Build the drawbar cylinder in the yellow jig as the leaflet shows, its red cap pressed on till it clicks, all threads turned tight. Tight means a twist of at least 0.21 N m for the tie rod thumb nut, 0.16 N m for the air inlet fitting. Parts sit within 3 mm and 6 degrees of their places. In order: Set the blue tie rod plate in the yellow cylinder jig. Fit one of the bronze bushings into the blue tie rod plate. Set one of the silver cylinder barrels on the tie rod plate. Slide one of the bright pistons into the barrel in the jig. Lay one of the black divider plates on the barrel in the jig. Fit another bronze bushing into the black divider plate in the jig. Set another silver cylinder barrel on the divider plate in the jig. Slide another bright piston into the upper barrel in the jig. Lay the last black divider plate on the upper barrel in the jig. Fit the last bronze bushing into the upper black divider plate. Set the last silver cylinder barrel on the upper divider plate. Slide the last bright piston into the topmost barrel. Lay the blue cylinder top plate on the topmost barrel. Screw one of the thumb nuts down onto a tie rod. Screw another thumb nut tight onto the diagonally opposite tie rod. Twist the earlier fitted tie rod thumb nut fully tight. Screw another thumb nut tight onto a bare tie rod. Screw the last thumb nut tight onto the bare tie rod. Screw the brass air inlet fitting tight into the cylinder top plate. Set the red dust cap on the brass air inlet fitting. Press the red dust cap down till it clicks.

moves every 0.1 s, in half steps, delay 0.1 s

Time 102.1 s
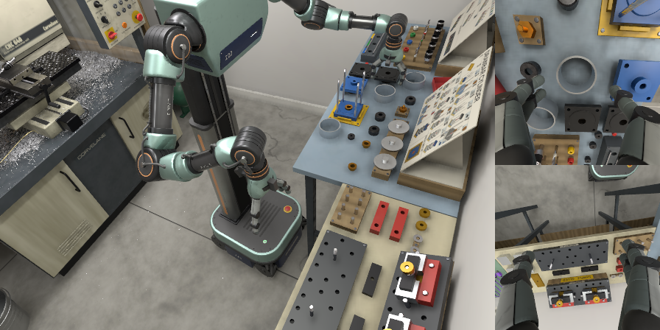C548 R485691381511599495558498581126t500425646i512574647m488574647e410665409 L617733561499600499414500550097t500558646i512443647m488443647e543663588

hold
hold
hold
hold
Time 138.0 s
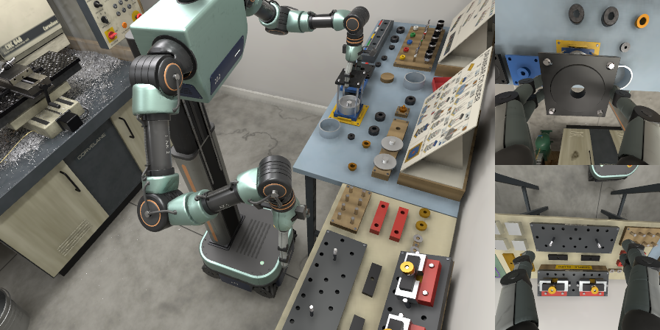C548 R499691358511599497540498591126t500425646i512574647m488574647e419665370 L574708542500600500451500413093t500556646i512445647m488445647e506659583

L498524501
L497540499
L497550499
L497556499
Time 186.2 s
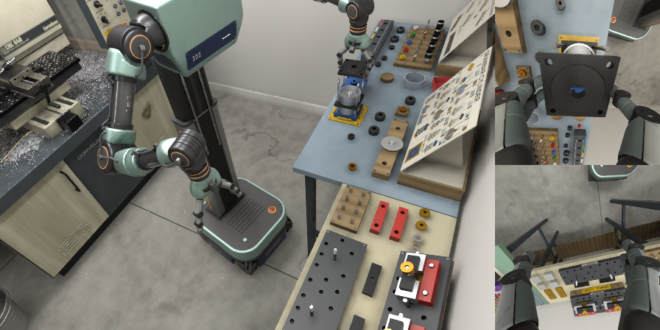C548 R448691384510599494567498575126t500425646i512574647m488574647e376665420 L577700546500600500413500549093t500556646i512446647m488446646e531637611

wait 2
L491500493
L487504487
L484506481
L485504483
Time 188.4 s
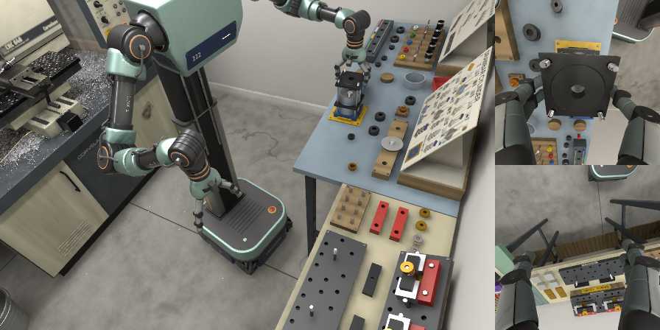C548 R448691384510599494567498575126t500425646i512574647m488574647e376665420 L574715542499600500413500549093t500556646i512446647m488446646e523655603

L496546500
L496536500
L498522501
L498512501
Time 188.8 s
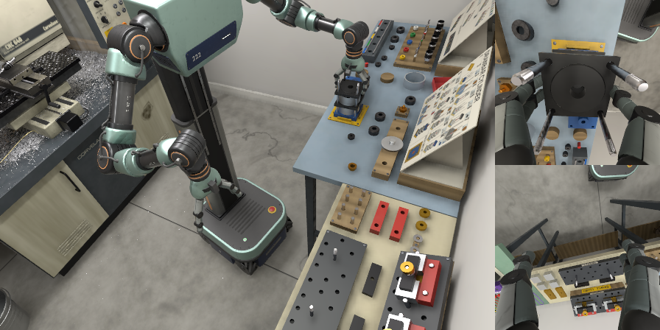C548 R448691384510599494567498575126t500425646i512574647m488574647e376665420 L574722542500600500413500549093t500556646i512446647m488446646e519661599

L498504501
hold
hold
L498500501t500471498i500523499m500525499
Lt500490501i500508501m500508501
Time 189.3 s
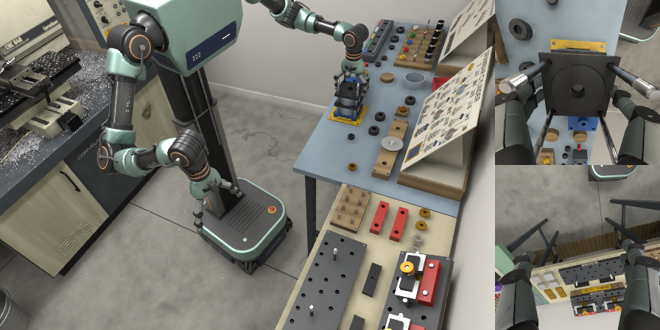C548 R448691384510599494567498575126t500425646i512574647m488574647e376665420 L574723542500600500413500549094t500557646i512446647m488446646e519662599

Lt500501500i500499500m500499500
L497498502t500502500i500498500m500498500
L497496502t500502500i500497500m500497500
L498494501t500503500i500496500m500496500
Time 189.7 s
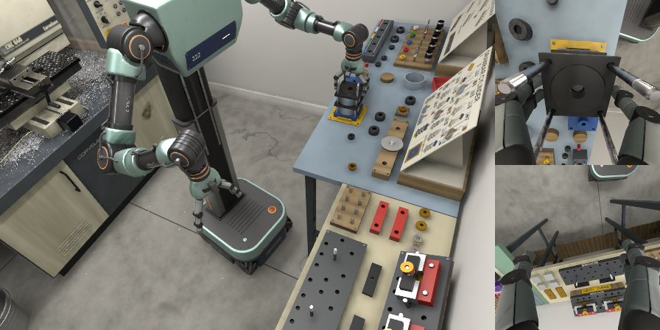C548 R448692384510599494567498575126t500425646i512574647m488574647e376665420 L574723542500600500413500549099t500559645i512443647m488443646e519662599

L498484501t500506500i500493500m500494500
L498474501t500504500i500496500m500497500
L498470501t500501500i500499500
L498472501
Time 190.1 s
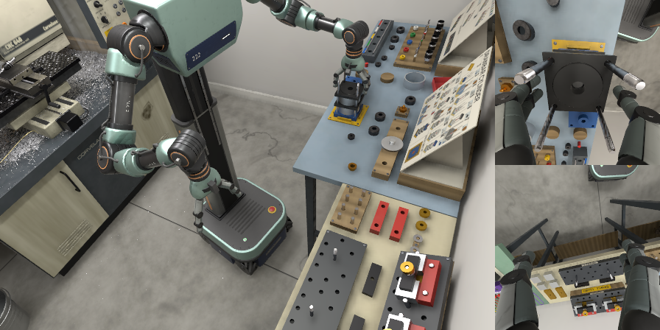C548 R448691384510599494567498575126t500425646i512574647m488574647e376665420 L574719542500600500413500549108t500564645i512438647m488438647e520659601

L499480503
hold
hold
hold
L498482501t500491500i500508500m500509500
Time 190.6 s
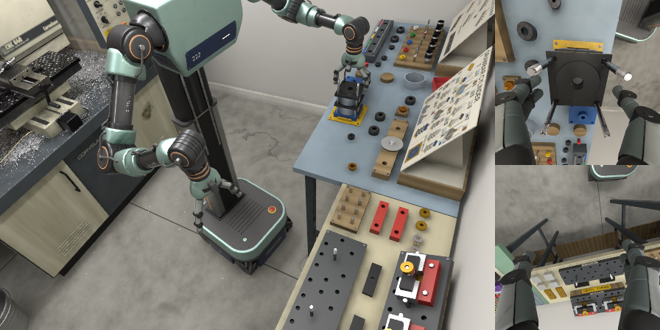C548 R448691384510599494567498575126t500425646i512574647m488574647e376665420 L574717542500600500413500549107t500563645i512438647m488439647e521658602

L498462501t500487500i500511500m500512500
L497434499i500511500m500512500
L498416497t500494500i500511500m500512500
L495416484t500496500i500512500m500512500
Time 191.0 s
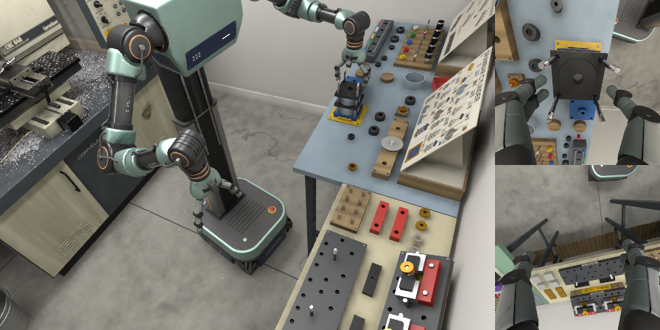C548 R448691384510599494567498575126t500425646i512574647m488574647e376665420 L574707541500600500413500549084t500551646i512449647m488451646e527649605

L492436467t500496500i500512500m500512500
L489468446t500493500i500512500m500512500
L486500427t500492500i500512500m500511500
L481522411495500496500t500491500i500505500m500505500
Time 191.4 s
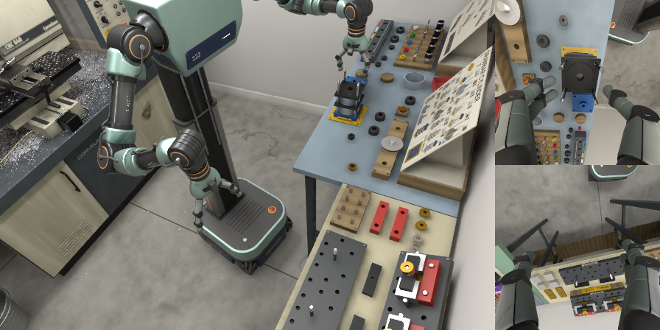C548 R448691385510599494567498575126t500425646i512574647m488574647e377665420 L573696533500600500413500549063t500545646i512464647m488465647e527660593

L478534406492500491500t500489500i500505500m500504500
L480540409492500491500t500496500i500501500m500501500
L480542409494500494500t500493499i500509499m500508499
L483540410499500498500t500497500i500502500m500501500
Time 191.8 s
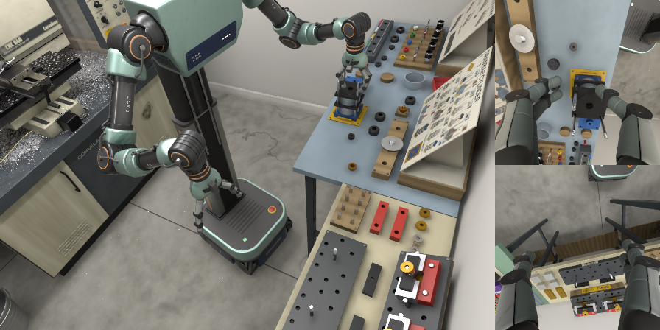C548 R448692384510599494567498575126t500425646i512574647m488574647e376665420 L569704513504600495413506549049t500536646i512469647m488470647e516676568

L483542405505500504500t500495500
L482542404509500507500t500488497i500507498m500507498
L483540405509500507500t500498500i500499500m500499500
L485540409
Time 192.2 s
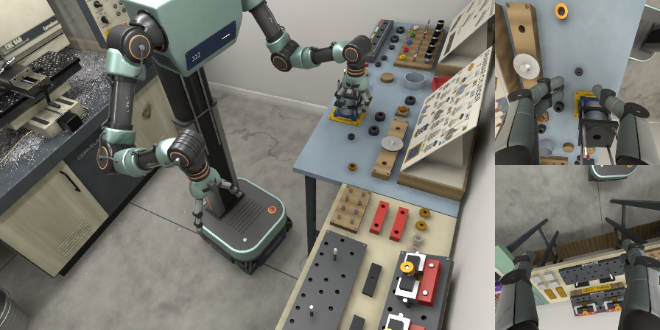C548 R448692384510599494567498575126t500425646i512574647m488574647e376665420 L565714490500600500413500549033t500526644i512475646m488475646e508679541

L483540410
L482542408
L484542412
L487552424
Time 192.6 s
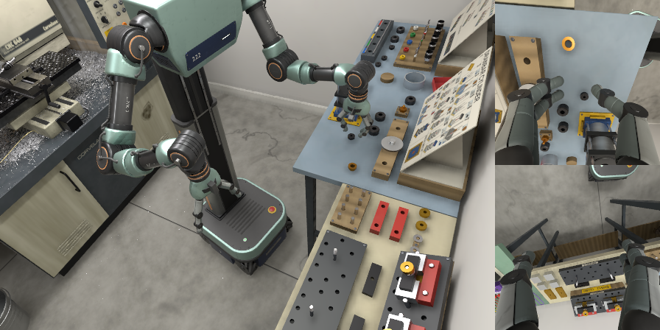C548 R448691384510599494567498575126t500425646i512574647m488574647e376665420 L563722472500600500413499549041t500530645i512472647m488471646e505674524

L490562441
L494554466
L496542489
L498524501
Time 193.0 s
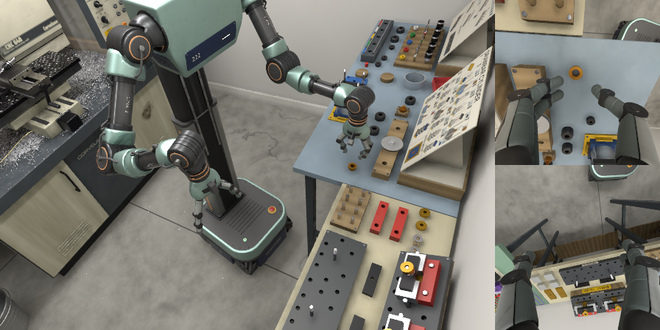C548 R448692384510599494567498575126t500425646i512574647m488574647e376665420 L561735461500600500413500549041t500530645i512471647m488471646e506671518

hold
hold
hold
hold
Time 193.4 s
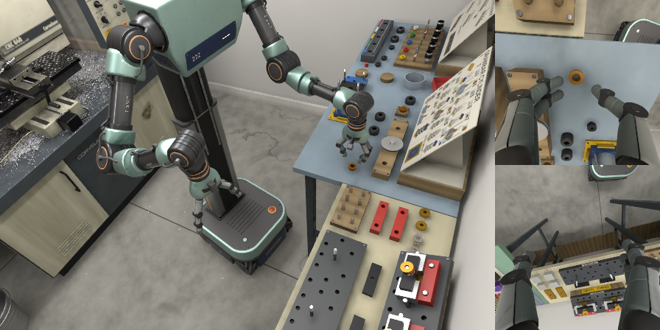C548 R448692384510599494567498575126t500425646i512574647m488574647e376665420 L561736461500600500413500549041t500530645i512471647m488471646e506671519

hold
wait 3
L500498504
hold
L500498504
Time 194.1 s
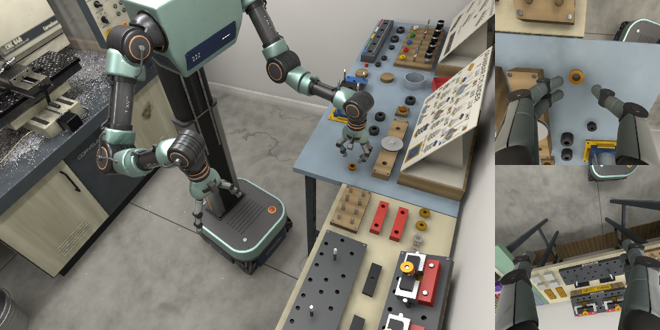C548 R448692384510599494567498575126t500425646i512574647m488574647e376665420 L561736461500600500413500549041t500530645i512471647m488471646e506671519

hold
hold
L501514502
L502530503
L502544503
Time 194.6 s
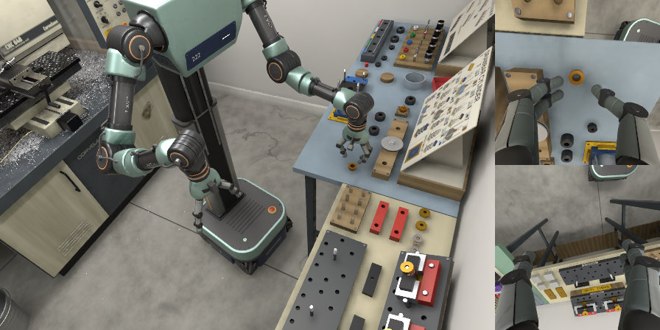C548 R448692384510599494567498575126t500425646i512574647m488574647e376665420 L561740461500600500413500549041t500530645i512471647m488471646e507671519

L501550502
L499542503
L499526503
L499512503
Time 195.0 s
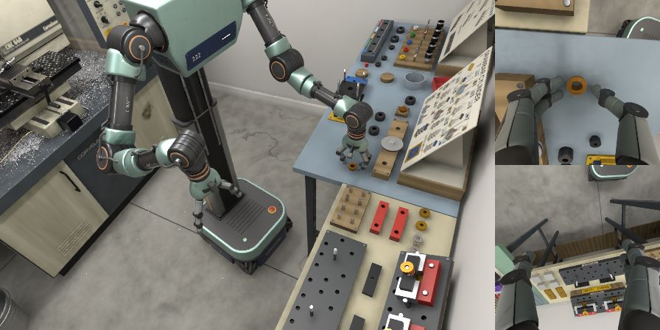C548 R448692384510599494567498575126t500425646i512574647m488574647e376665420 L561749461500600500413500549041t500530645i512471647m488471646e509669518

hold
hold
hold
Lt500492500i500508500m500508500
Lt500488500i500512500m500511500
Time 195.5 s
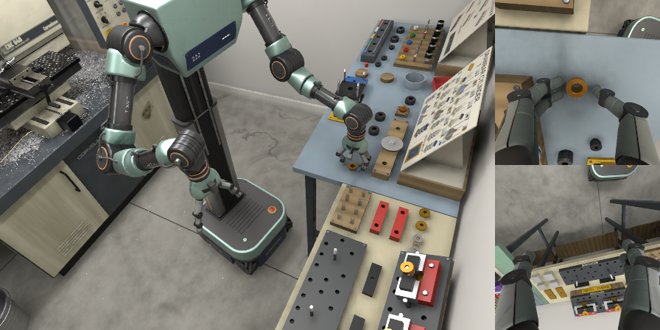C548 R448692384510599494567498575126t500425646i512574647m488574647e376665420 L561749461500600500413500549038t500528645i512473647m488473646e509669518

Lt500488500i500512500m500512500
Lt500489500i500511500m500512500
Lt500497498i500503498m500500499
Lt500493496i500506497m500502498
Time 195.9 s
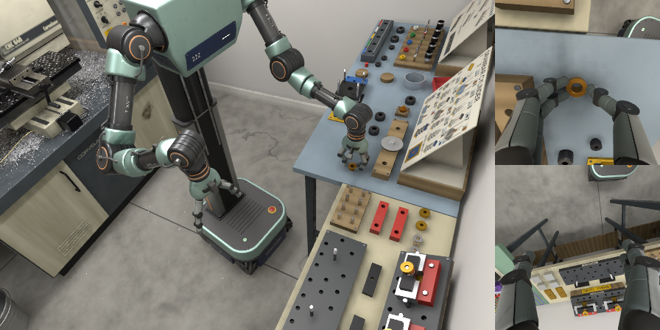C548 R448692384510599494567498575126t500425646i512574647m488574647e376665420 L561749461500600500413500549024t500522647i512479648m488481648e509669518

Lt500491495i500507496m500504497
Lt500493497i500506497m500503498
L499488503m500503499
L500470504i500507498
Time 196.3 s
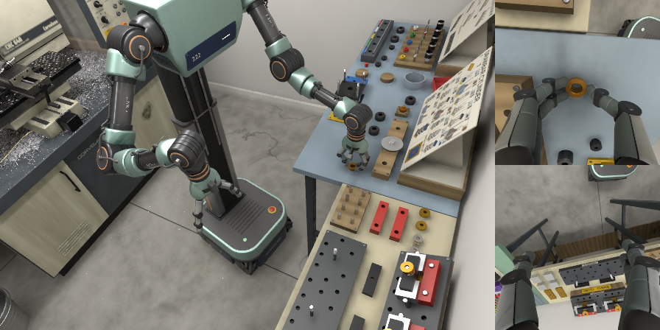C548 R448692384510599494567498575126t500425646i512574647m488574647e376665420 L561749461500600500413500549024t500521645i512479646m488480646e509669518

L501446513
L503424528
L507416550t500493498i500508498m500505499
L510420571t500492498
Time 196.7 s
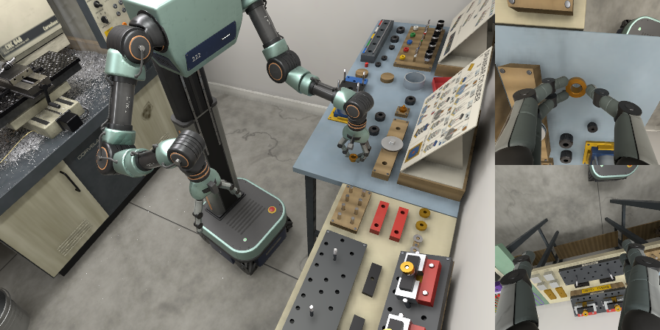C548 R448692384510599494567498575126t500425646i512574647m488574647e376665420 L562732468500600499413501549024t500521645i512479646m488480646e505673523

L513432588t500491497i500509497m500506498
L515440596
L517444597t500490497i500510497m500506498
L515444598
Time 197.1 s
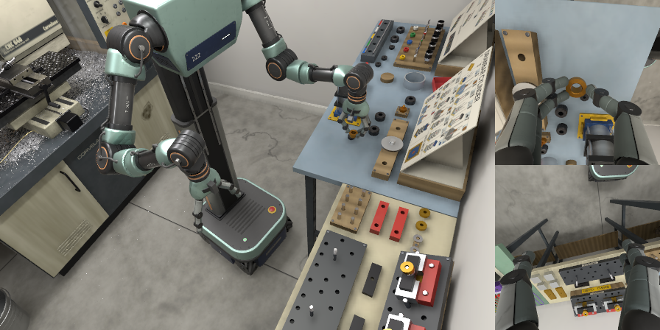C548 R448692384510599494567498575126t500425646i512574647m488574647e376665420 L565720488500600499413501549024t500521645i512479646m488481646e506679538

L515444598500500500500
L515446596496500498500
L515446598494500494500
L515446598495500496500
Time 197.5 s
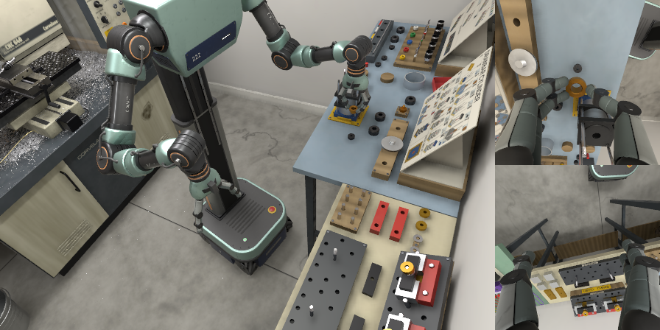C548 R448692384510599494567498575126t500425646i512574647m488574647e376665420 L568710505503600497413504549023t500521645i512479646m488481646e513678560

L515444598
L514444594505500504500
L513450592506500506500
L514456590506500506500
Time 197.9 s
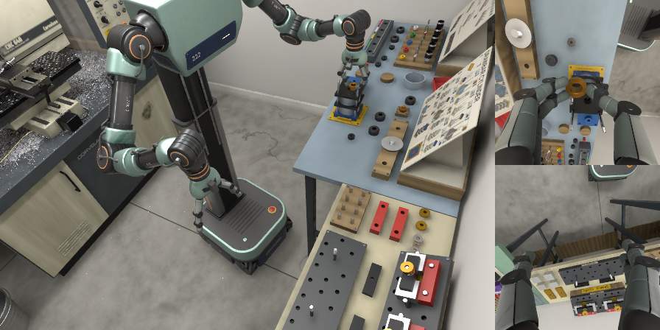C548 R448691384510599494567498575126t500425646i512574647m488574647e376665420 L572698528502600499413502549023t500521645i512479646m488481646e524665587

L513468583
L509496569
L505532551
L502566531
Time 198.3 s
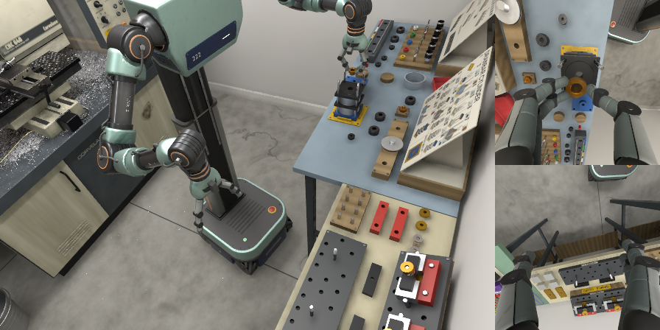C548 R448691385510599494567498575126t500425646i512574647m488574647e376665420 L573698540500600500413500549023t500521645i512479646m488481646e529645606

L500580516t500493497i500507498m500503499
L499568505
L498540501500502500500t500491497i500508498m500504499
L497518499t500492498
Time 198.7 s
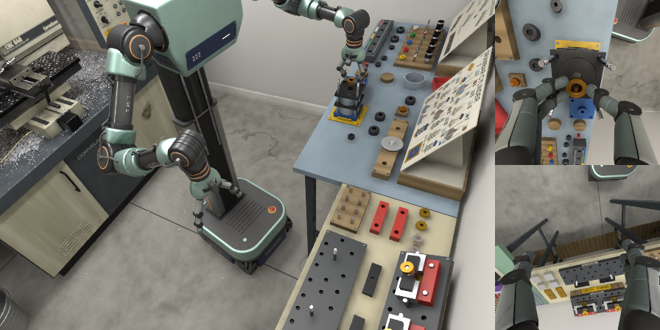C548 R448692384510599494567498575126t500425646i512574647m488574647e377665420 L574713542500600500413500550024t500521645i512479646m488480646e523654604

hold
Lt500493498i500508498m500504499
hold
hold
hold
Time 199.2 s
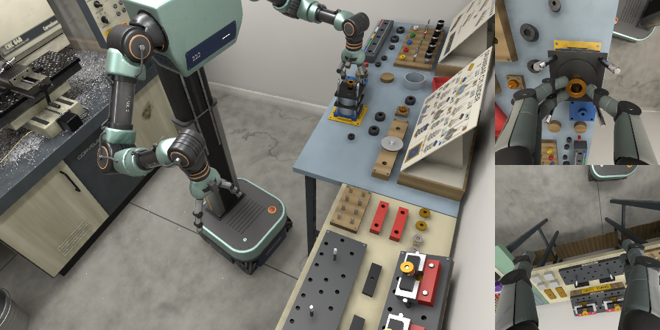C548 R448691384510599494567498575126t500425646i512574647m488574647e376665420 L574713542500600500413500550024t500521645i512479647m488480646e523654604

hold
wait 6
L497506502
L497516502
L497520502
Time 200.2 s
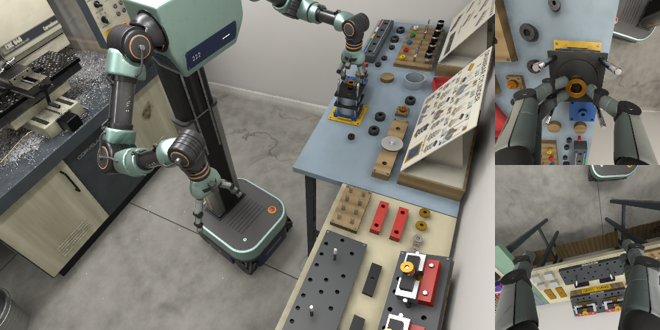C548 R448691384510599494567498575126t500425646i512574647m488574647e376665420 L573715542500600500413500550024t500521645i512479647m488480646e522656603

L498516501
L498514501
L498510501
hold
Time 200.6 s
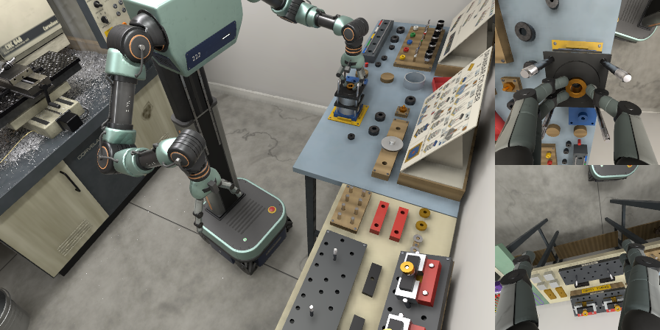C548 R448691384510599494567498575126t500425646i512574647m488574647e376665420 L574718542500600500413500550024t500521645i512479647m488480646e521658602

L497500502
hold
hold
L498500501t500495498i500506498m500503499
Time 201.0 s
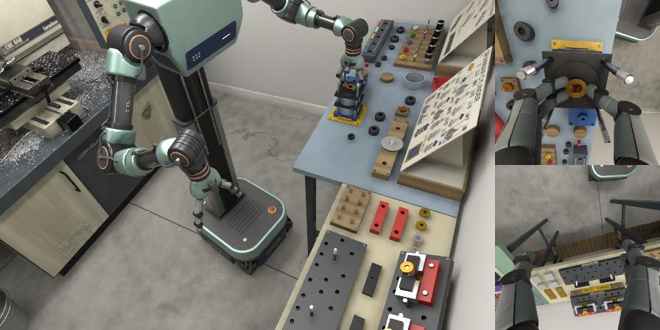C548 R448691384510599494567498575126t500425646i512574647m488574647e376665420 L573718542500600500413500550024t500521645i512479647m488480646e520658602

Lt500498500i500502500m500501500
Lt500501500i500499500m500499500
L498494501t500502500i500497500m500498500
L498482501t500503500i500496500m500496500
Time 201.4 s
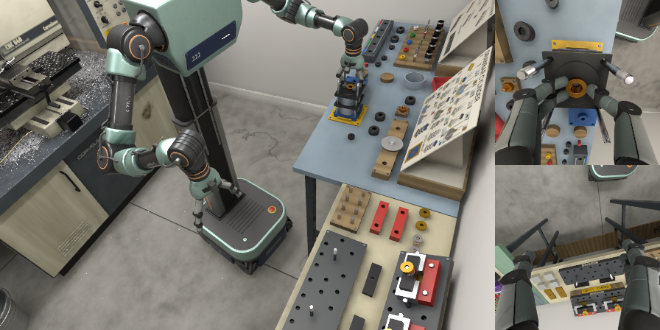C548 R448691384510599494567498575126t500425646i512574647m488574647e376665420 L573718542500600500413500550027t500523645i512477647m488479646e521658602

L498462501t500504500i500496500m500495500
L499436503t500512500i500489500m500488500
L499420503t500519500i500482500m500481500
L498430501t500524500i500476500m500475500
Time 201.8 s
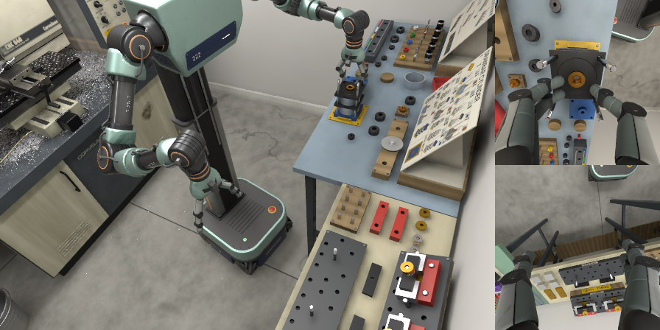C548 R448691384510599494567498575126t500425646i512574647m488574647e376665420 L574706542500600500413500550050t500534646i512466647m488467646e526648606

L497450502t500524500i500477500m500476500
L498472501
L498490501
hold
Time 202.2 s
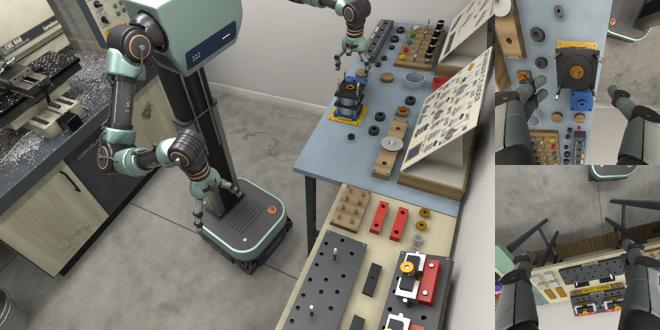C548 R448691384510599494567498575126t500425646i512574647m488574647e376665420 L574700542500600500413500550096t500558646i512444647m488444647e529642609

hold
hold
hold
Li500499500 B498506496
B495517489
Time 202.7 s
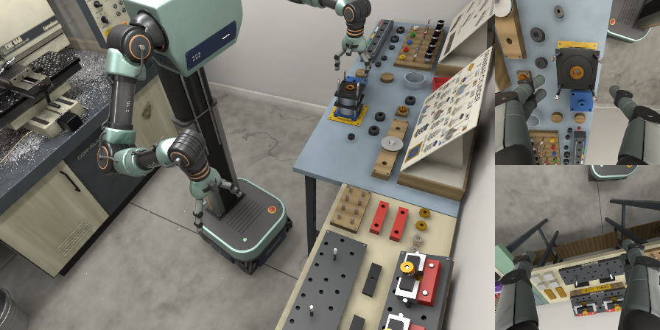C548 R447692385510599494567497574126t500425646i512574647m488574647e376665421 L574700542500600500414500551097t500558646i512444647m488444647e530642609

B492530480
B489540473
B487549467
B485557462
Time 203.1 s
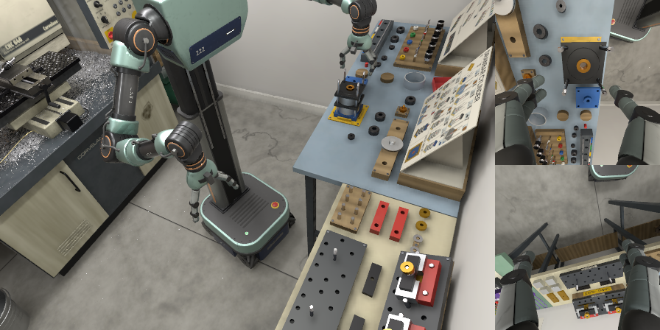C548 R444691401510599493573498568126t500425646i512574647m488574647e376665439 L584700546500600500418500558097t500558646i512443647m488444647e543642616

B484562458
B483564456
B484563457
B484560459
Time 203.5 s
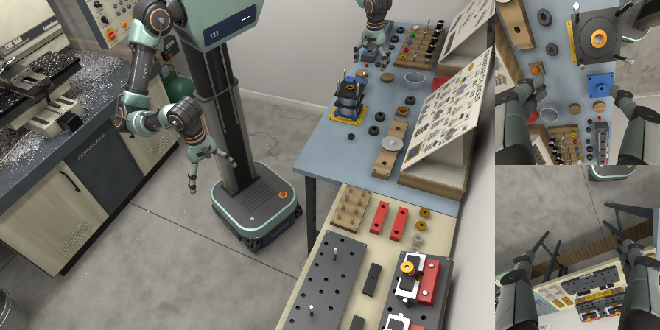C548 R442691424509599492581498558126t500425646i512574647m488574647e379665471 L599700551500600500426500568097t500558646i512443647m488444646e567643624

B486553464
B488547468
B490537475
B493526482
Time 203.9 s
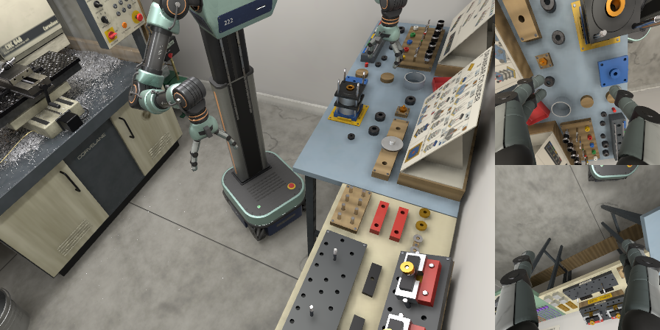C548 R443691440508599491586498551126t500425646i512574647m488574647e384665494 L609700553500600500432500573097t500558646i512443647m488444646e586643629

B496514490
hold
hold
hold
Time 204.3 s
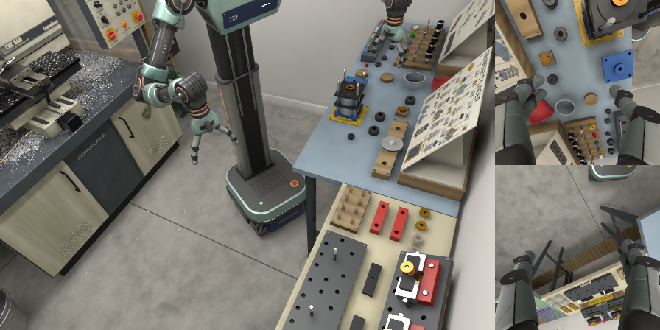C548 R442692442508599491587498550126t500425646i512574647m488574647e385665498 L610700552500600500433500575097t500558646i512443647m488444646e589643629

hold
hold
hold
hold
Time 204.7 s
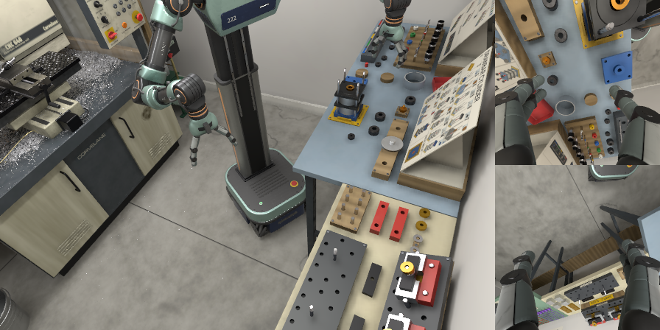C548 R442691442508599491587498550126t500425646i512574647m488574647e385665498 L611700553500600500433500575097t500558646i512443647m488444646e589642630

hold
hold
L503494505
L513494511500502500500
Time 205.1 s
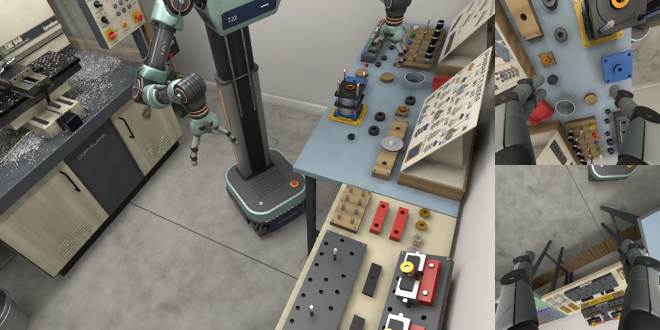C548 R442692442508599491587498550126t500425646i512574647m488574647e385665498 L611699553500600500433500575097t500558646i512443647m488444646e590641630

L534512522500506500500
L555536533500510500500
L569552540500512500500
L575558544500512500500
